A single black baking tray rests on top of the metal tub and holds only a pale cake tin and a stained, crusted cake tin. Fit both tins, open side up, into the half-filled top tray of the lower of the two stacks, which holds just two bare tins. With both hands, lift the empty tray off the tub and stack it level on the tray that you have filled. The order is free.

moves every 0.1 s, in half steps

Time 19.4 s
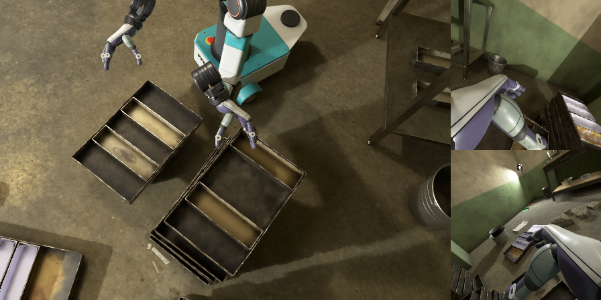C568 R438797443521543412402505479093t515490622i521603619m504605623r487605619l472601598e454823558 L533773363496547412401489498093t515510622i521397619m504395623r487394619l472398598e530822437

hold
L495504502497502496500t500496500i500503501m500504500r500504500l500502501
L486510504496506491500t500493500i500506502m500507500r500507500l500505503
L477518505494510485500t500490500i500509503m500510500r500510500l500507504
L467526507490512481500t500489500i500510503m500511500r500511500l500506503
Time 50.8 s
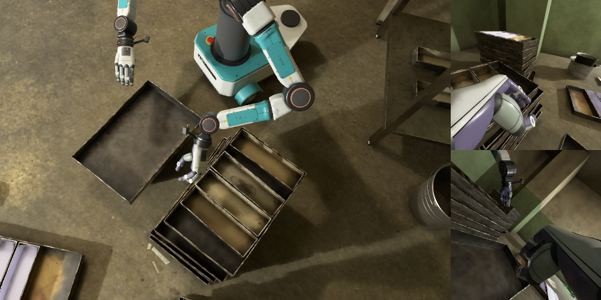C568 R434862464496580440516441421024t515528622i521567623m504567623r488568620l472569608e436806585 L488846361435572476461495592024t515472622i521433623m504433622r487433620l472431608e588787415

R500546512504482530500 L424538509511484501500
R500546512504482530500 L431548510511484501500e419576515
R500546512504480530500 L438556509512484500500e420564517
R499546513505480528500 L445562509510486499500e424558522
R499546513505480528500 L451568510505490498500e427550524
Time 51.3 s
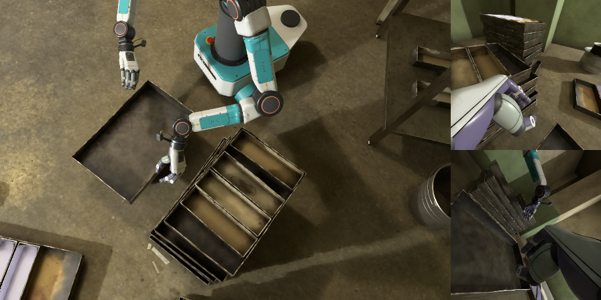C568 R434875467484579441546453425024t515528622i521567623m504567623r488568620l472569608e437808583 L471862363439575474448487585024t515472622i521433623m504433622r487433620l472431608e566807420

R500548512504480530500 L456572510504490497500e429542525
R500546512504482530500 L457570508504490497500
R499548513504482530500 L457572508505492498500
R500546512504480530500 L459572507505492498500
R500544512505482528500 L466566508504492497500
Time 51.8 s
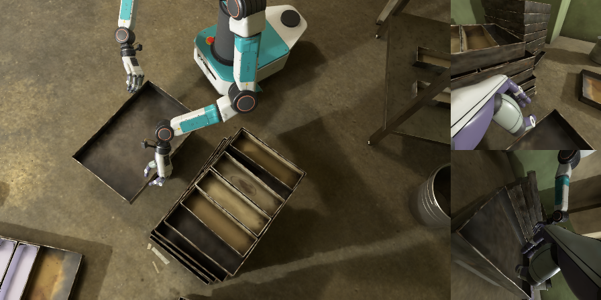C568 R433888470473575440570473434024t515528622i521567623m504567623r488568620l472569608e439811579 L459882365443577473441484579024t515472622i521433623m504433622r487433620l472431608e545817427

R499540511504484525500 L471556507504492497500e439512512
R500532509503488520500 L477544505504494497500
R499522506504492514500 L485530503
R501512503502494508500 L492514502
hold
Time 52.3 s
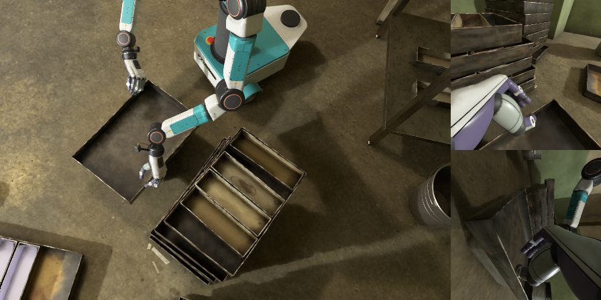C568 R433895472468573439579485441024t515528622i521567623m504567623r488568620l472569608e440813576 L454892366445579472438484577024t515472622i521433623m504433622r487433620l472431608e533819430

L502500501500498500500
hold
L500500500
hold
R500504500 L500502500
R499518502 L500518500
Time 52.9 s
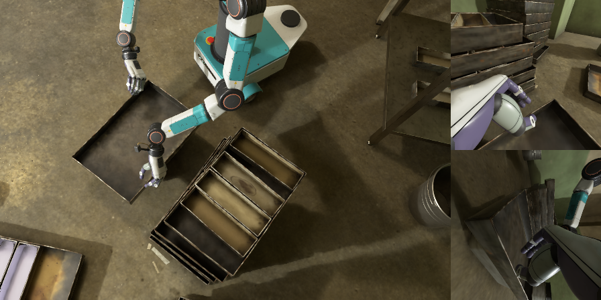C568 R433895472468573439579485441024t515528622i521567623m504567623r488568620l472569608e441813576 L454892366445579472438484576024t515472622i521433623m504433622r487433620l472431608e533819430

R499536502t500503500i500498500m500499500r500497500l500497500 L500536500t500498500i500502500m500501500r500502500l500501500
R497552501t500503499i500499500m500501500 L499550502t500499500i500501500m500499500l500502500
R498556499t501511497i500495499m500498500r500494500l500495500 L499554502t501490497i500506499m500502499r500505500l501505500
R499548502t500502500i500498500m500499500r500498500l500498500 L501546503t500499500i500502500m500501500r500503500l501501500
R499532502t500502501i500496500m500496501r500497500l500497500 L501532503t500497501i500504500m500503501r500503500l500503500
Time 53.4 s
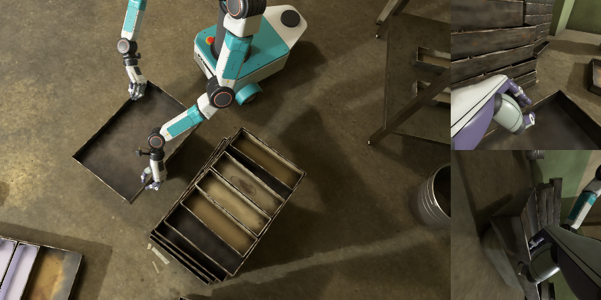C568 R433908472468573439579485441015t516535621i521563623m504566623r488563620l472565608e448819567 L454905366445579472438484577015t516466620i521437623m504434622r487437620l473435608e524819433

R500514500t499499501m500496500 L500514500m500503501l500502500
Rt500501500i500499500m500499500 L501502498m500504501
Rt501517494i499491498m500496498 Lt501491497i500505499m500503499
Rt500501500i500498500m500498500r500497500 Lt502479492i500512497m500506498r500505500l500505500
Rt500501501i500496499m500496500r500494500l500497500 Lt500498500i500502499m500503499
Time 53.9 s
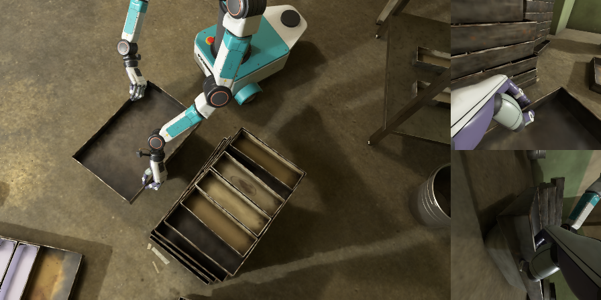C568 R433910472468573439579485441003t516541620i521557622m504561622r488561620l472563608e449820566 L454907366445579472438484576004t516460620i521443622m504439622r487439620l472437608e521819433

Rt499493502i501497499m500497501r500494500 Lt499506502i500499500m500503501r500506500l500507499
Ri500496499m500496500r500494500l500497500 Lm500502501r500506500l500506499
Ri500499500m500496500r500499499l500497500 Lm500503501l500505499
R499500502t500499500i500504501m500495500r500500499l500497500 Li500494501m500505500r500504499l500501500
Ri500501500m500495500l501497500 Lm500505500
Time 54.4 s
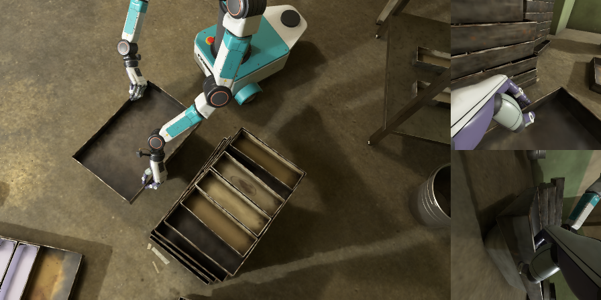C568 R433910472468573439579485441007t515534622i521556621m504556623r487558620l472559608e449820566 L454907366445579472438484576008t515466622i521441622m504444623r487447620l472446607e522819433

Ri500496499m500501500l501496500 Lt500495499i500496501m500501499r500498499l500498501
Rt501511496i499493498m500497498r500497499l500495499 Lt502479492i499508498m500505497
Rt504526488i499487495m501492495r501495498 Lt505467482i499518494m500509494
Rt506537478i499480491m501487494r501493498 Lt506465478i499521493m501512494r501505498
Ri499480491m501487494r501493497l500499500 Lt505469480i500516494m501513493r501505498
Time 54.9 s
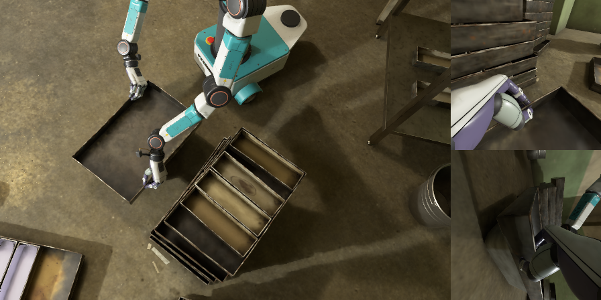C568 R433910472468573439579485441000t515542619i521553621m505555623r488557620l472553607e449820566 L454907367445579472438484577000t515457620i520444621m504445622r487446619l472444607e521819433

Ri499479490l500499500 Lt505468479i500516494m501514493l500501500
Rm500487493r501493497 Lm500515493r500503499
Lm502514493r500502499
L500498500502500501500
hold
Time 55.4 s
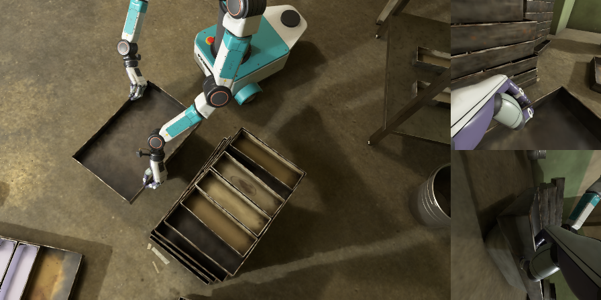C568 R433910472468573439579486441000t515542619i521553621m504555623r488557619l472552607e449820566 L454907367445579472437484576000t517458620i522444621m508446623r487448618l472445607e521819433

hold
R500484500 L498482499
R500466500 L498464499
R498444499 L500444496e543498487
R500430500 L501430498e546496482
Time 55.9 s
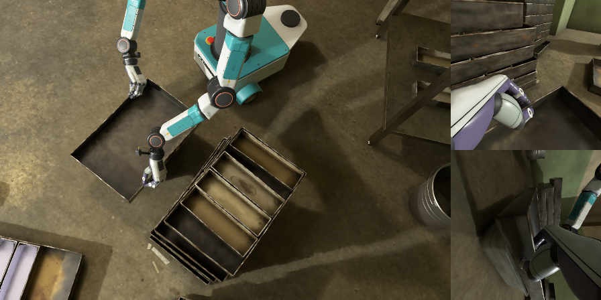C568 R433904472468573440579486441000t515542620i521553621m504555623r488557619l472552607e446817570 L454901367445579472437483576000t516458620i522445621m509446623r487448618l472445607e527819432

R501430503 L503430499e544498486
R502438501 L501436498m497515492e534498489
R502454501 L501452498e524498490
R502466501 L501464498
R502480501 L502480501t506467478m503512494
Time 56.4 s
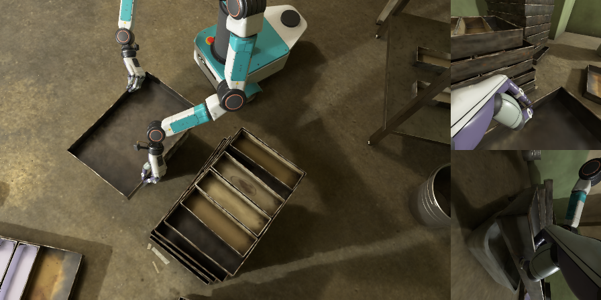C568 R433891472468573440579486441000t515542620i521553620m504555623r488557619l472552607e437810578 L454888367445579472437483576000t515458620i522445621m501446622r487448618l472445607e535818430

hold
hold
Lm498514492
R502492501 L501490498
R505480498 L505478496
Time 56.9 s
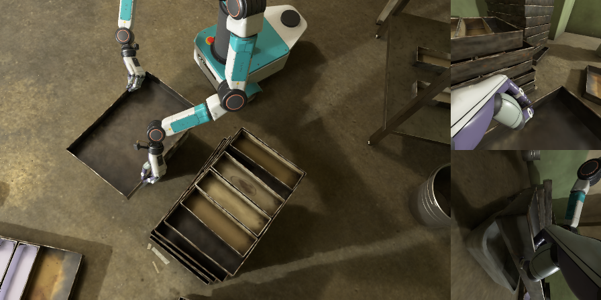C568 R433890472468573440579486441000t515542620i521553620m504555623r488557619l472552607e437809578 L454887367445579472438483576000t516458620i522445621m509446622r488448618l472445607e536818430

R510462494 L512462491500500500500m496515492
R516442488 L518442487
R522430485 L524428486e540486477
R527422480 L528422483e543482471
R529418480496500498500 L528420481t507467478m500514493e540480472
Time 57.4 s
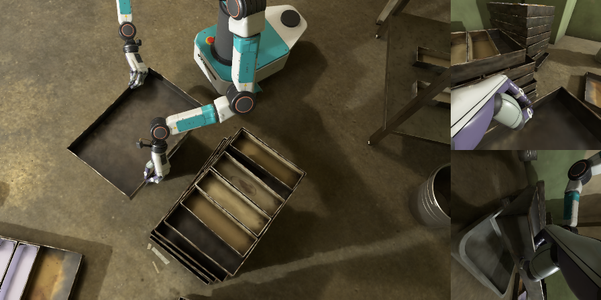C568 R438875468468573440579486441000t515542620i521553620m504555623r488557619l472552607e423797577 L459872363446579472437484576000t515458620i522445621m505446622r488448618l472445607e544815425

R535416478 L535418478500502500500e543476471
R544414470499500497500 L543412471e548470467
R552418463 L554418464501500498500m502513493e553464465
R563426457 L561424456e555458466
R571438450 L571436450e560454469
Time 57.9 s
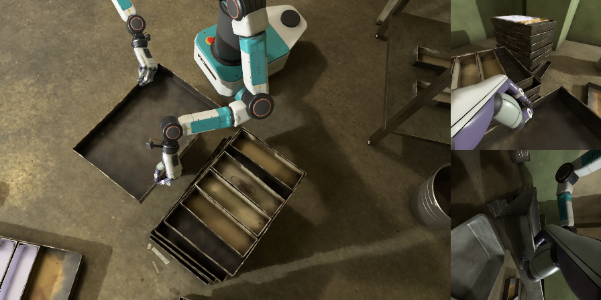C568 R451854459469573439579485441000t515542620i521553620m504555623r488557619l472552607e405777557 L472851354447580472437485576000t515458620i522445621m503446622r488448618l472445607e558807416

R576450446 L577450447e565452474
R581464444 L581464444e563452480
R585476442499502497500 L583474441e559450484
R587484441 L586484440e554450489
R587490441 L586490440e548454492
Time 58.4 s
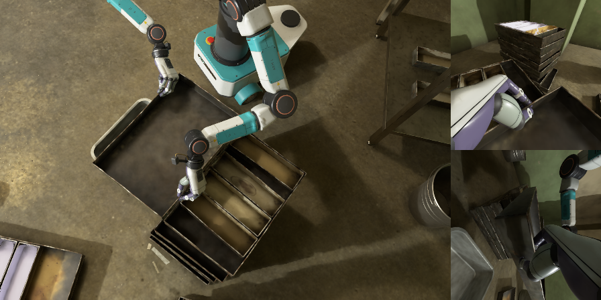C568 R473847443469574440579484440000t515541620i521553620m504555623r488557619l472552607e409777528 L494843337447580473437484576000t515458620i522445621m503446622r488448618l472445607e575793411

R587492441e551540423 L586492440e543456492
R587494441e559562446 L586494440e538458493
R585494442e565560452 L586494443e531460494
R586492443 L586492443e526462494
R587492441e573538442 L586492440500502500500e518464492
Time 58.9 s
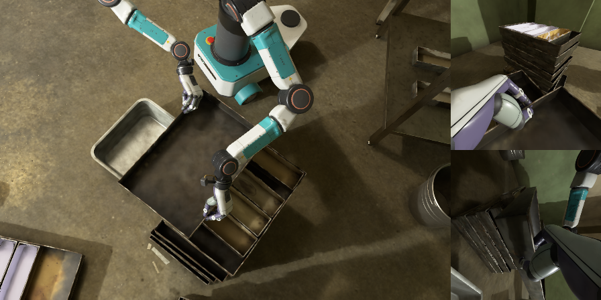C568 R497847426469574440579484440000t515541620i521553620m504555623r488557619l472552607e425790510 L518843320446580473438484576000t515458620i522445621m503446623r488448618l472445607e585782409

R587492441e585556462 L586492440e513466489
R586494443e593564476 L586492443e508468486
R586492443e601562482 L586492443e501470482
R584492443497502501500e607556488 L581494444e493474480
R577492447e610548492 L576494448e487478479
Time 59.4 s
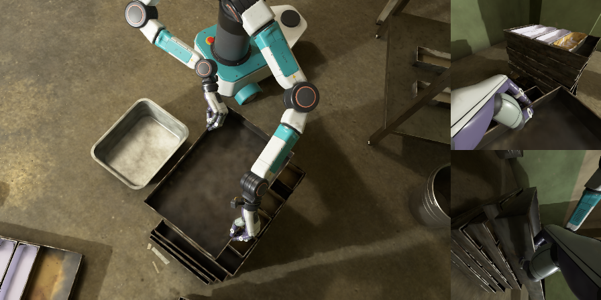C568 R521847409468573440578485440000t515541620i521553620m504555623r488557619l472552607e452805502 L541843303446580473438484577000t515458620i522444621m503446623r488448618l472445607e586774405

R568494455498500499500e598536497 L568494455t506467478i498516493m502514492r501501500e481488480
R553496465e582522497 L556498465e479498484
R542502473e568516501 L542504473e475510488
R534514480e561516506 L532512479e469520490
R522522489e550518514 L520522488e468526492
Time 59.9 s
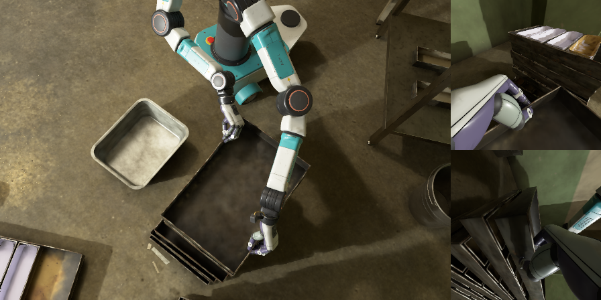C568 R535849399468573440578485440000t515541620i521553620m504555623r488557619l472552607e475811501 L555845293446580473438484577000t515458620i519445621m505446622r488448618l472445607e579775402

R511522497e538518518 L508526498e472524496
R502520501e528516520 L502522501e477520496
R501516503e521514516 L499516502e481516497
R501510503e515510510 L499508502e488510498
L499500502e497502496
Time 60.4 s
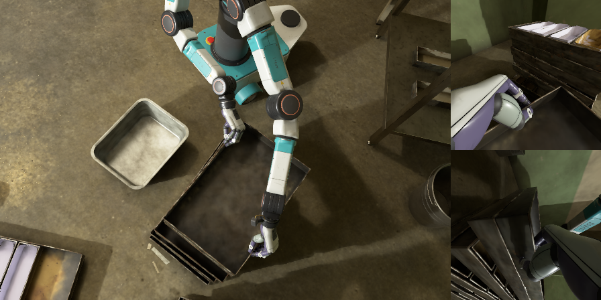C568 R536855398468573439579484440000t515541620i521553620m504555623r488557619l472552607e482815505 L556852292446580473438485577000t515458620i519445621m505446622r488448618l472445607e573781401

Li501515494e501500498
hold
hold
R499502502t503517492i499490496m500493497r500497499 L497500501t502482491i497508497m500507496r500501500
R500500500t501500500i500499500m501500500r501500500e508506507 L497496501t499500500i498501500m500499500r500499500
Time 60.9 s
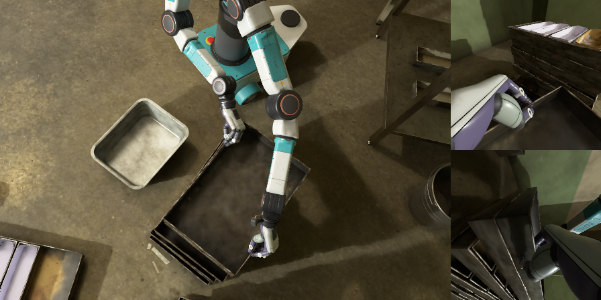C568 R536855398469573439578484440000t515541620i520553621m504555623r488557619l472552607e482815505 L557852292447580473438485577000t516458620i522444621m505446622r488448618l472445607e573781401

R500498500t500499500i500501500m500501500r500501500l500501500e510506508 Lt499500500i499499500l500499500
Lt500501500i499499500r500499500
Rt500500499i500501500m500501499r500501500l500502500 Lt500500499m500500499r500499500l500498500
Rr500501500l500502500 Lt500501499i499499499m500499499r500498500l500498500
Rt500496500i500505501m500505500r500505500l500505501 Lt500505499i500495500m500495500r500495500l500495500
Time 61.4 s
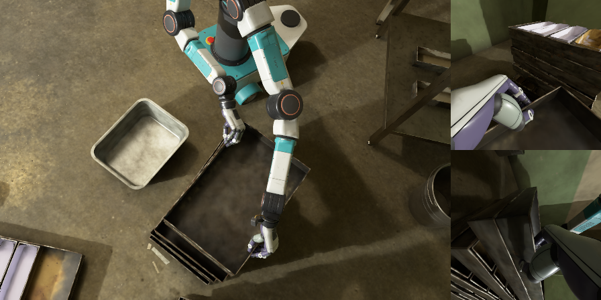C568 R536855398468573440578484440002t515539620i521555621m504557622r488559620l472554607e483816506 L556852292446580473438484577003t516461620i521442621m505443622r488445619l472443608e573780401

Rt500491501i500510502m500508500r500508500l499514501 Lt500511501i500486501m500489500r500489500l498487501
Rt500487502i500512502m500510501r500509500l499515501 Lt500511501i500485501m500488500r500488501l500489500
R499496502t500492502m500507500l500512500 L502496501i500490501m499493500r499491501
R499480502l501507500e503502504 L502480501t499504501r499495501l502497500
R500462500e499500502 L502460501i500500501l501498500
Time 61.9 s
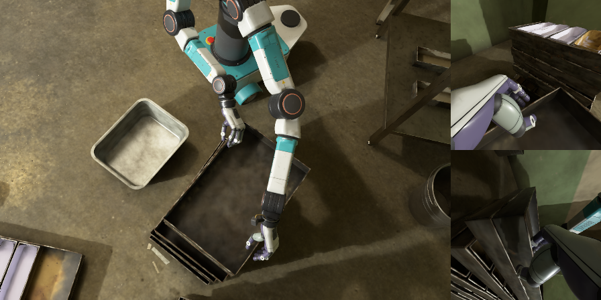C568 R536852398468573440578484440025t515527622i521567623m504568623r488569620l472571608e483816507 L556849292446580473438484577028t515472621i521427623m504432622r487432620l472430608e575779401

R500442504 L503440504i500502501r500499500
R498434512 L503434511t500504500i500499500m500497500r500496500l500496500
R496444523t500496500i500504500m500504500r500503500l500502500 L501444523t500507500i500495500m500493501r500493500l500493499
R496462532t500493500i500507500m500507500r500507500l500506499 L501464535t500510500i500491499m500490500r500490500l500491499e549468523
R493472537t500490500i500510500m500510500r500510500l500509499 L504472539t500511500i500489500m500489500r500489500l500491498e547494535
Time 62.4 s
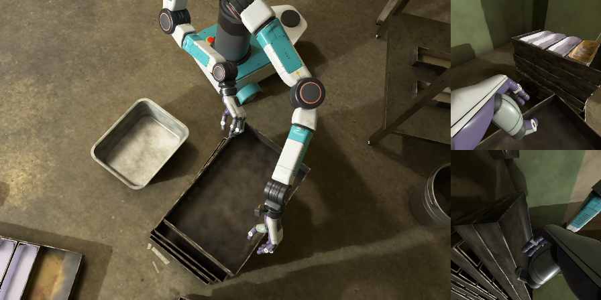C568 R535839404469573440578484440034t514523622i521572623m504573623r488573620l472575608e479816508 L557835298446580473438484577043t515480622i521421623m504424623r487424620l473422607e588766404

R494472540t501500500i500499500m500499500r500499500l500499500 L507470541t500501500i500499500m500499500r500499500l500499500e548500542
R491468550t501500500i500500499m500499500r500499500l500499500 L509466550t500501500i500499500m500499500r500499500l500499500
R490466556t501500500i500500499m500499500r500499500l500499500 L512466557t500503500i500497500m500497500r500497500l500496499
R493472546t500494500i500506500m500506500r500506500l500506499 L512470545t500509500i500491500m500491500r500492500l500492498
R495484529t500491500i500509500m500509500r500509500l500509498 L507480529t500511500i500489499m500489500r500489500l500492498
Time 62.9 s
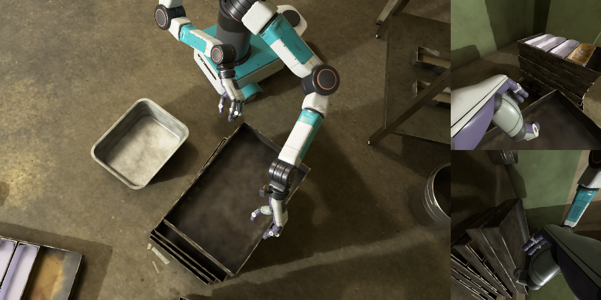C568 R533831417469573439578484440043t515519622i521577623m504576623r488577620l472579607e474820516 L560827311446580473438485577058t515488622i521413623m504416623r487416620l472415606e601768417

R497492514t500489500i500510500m500511500r500511500l500510498 L501490514t500512500i500489498m500489500r500489500l500492497
R500496504t500489500i500511500m500511500r500511500l500510497 Lt500512500i500490498m500489500r500489500l500492497
Rt500489500i500511499m500511500r500511500l500509497 Lt500512500i500490497m500489500r500491500l499490496
Rt500489500i500511498m500511500r500511500l500509497 Lt500511500i500492498m500489500r500488500l499490495
Rt500488500i500510498m500512500r500511500l500508496 Lt500509500m500491500
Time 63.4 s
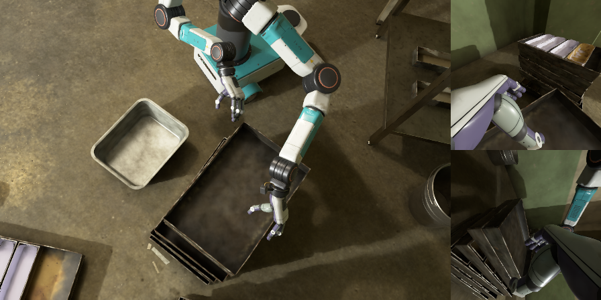C568 R532830418468573440578484440076t515502622i521594622m504593623r488594620l472594603e474821517 L560826312446580473438484577092t515506622i521398620m504399623r487399620l472401600e602769419

Rt500488500i500510497m500512500r500510500l500508496 Lr500494499
Rt500490500i500508498m500510500l500507496 L500500500r500498499l500498499
Li500499500
Rr500503500 L497500501r500499500
Rr500503500
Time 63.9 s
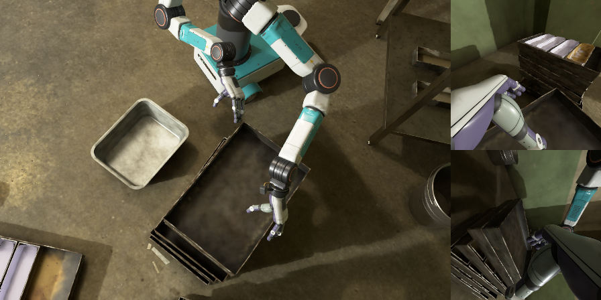C568 R532830418468573440578484440093t515490622i521603619m504605623r488604620l472602598e474821517 L559827312446580473438484577093t515510622i521397619m504395623r487395619l471398598e602769419

hold
hold
hold
hold
hold
